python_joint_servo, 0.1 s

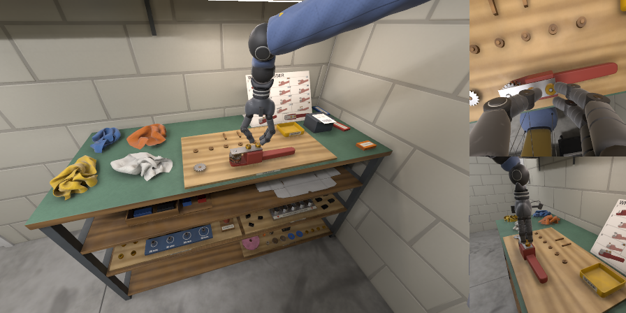R joints 134 27 -134 105 -60 31 -101, 765 -183 121, 1 0 -100, -13 -99 0, 20, tips 0 -22 176, 15 21 178, -15 20 178. Torso joints 521. Camera 142 -15 511, 79 -9 -60, -12 -99 0
arm.servo_j([2.344, 0.473, -2.336, 1.830, -1.055, 0.549, -1.770])
arm.gripper.move(0.020)
arm.move_thumb(0.000, -0.022, 0.176)
arm.move_index(0.015, 0.021, 0.178)
arm.move_middle(-0.015, 0.020, 0.178)
torso.move(0.521)

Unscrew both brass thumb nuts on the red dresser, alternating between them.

arm.servo_j([2.311, 0.484, -2.279, 1.822, -1.109, 0.532, -1.358])
arm.gripper.move(0.021)
arm.move_thumb(0.000, -0.023, 0.177)
arm.move_middle(-0.015, 0.021, 0.178)
